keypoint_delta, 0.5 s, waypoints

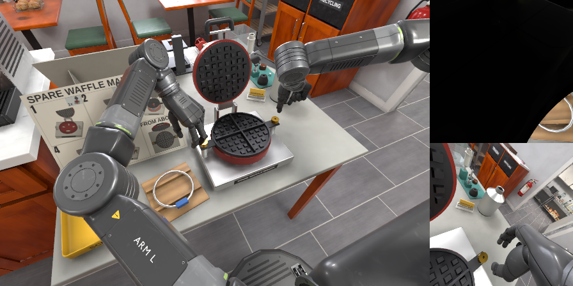R 231 428 522, 1 100 0, 64 0 77, 40, tips 15 19 124, 24 74 125, 6 74 125, -10 40 66, -21 39 59. L -75 428 372, 0 100 -1, -82 1 57, 40, tips 15 -19 124, 23 -74 125, 6 -74 125, -10 -40 66, -21 -39 60. Base. Camera 1394, 0 77 64, 100 0 0

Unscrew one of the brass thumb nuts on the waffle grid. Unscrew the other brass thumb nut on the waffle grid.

R489535505496500496502500503t500500500m500500500r500500500l500500500 L538533543513500521485501482t500500500i500500500m500500500r500500500l500500500 B500500500
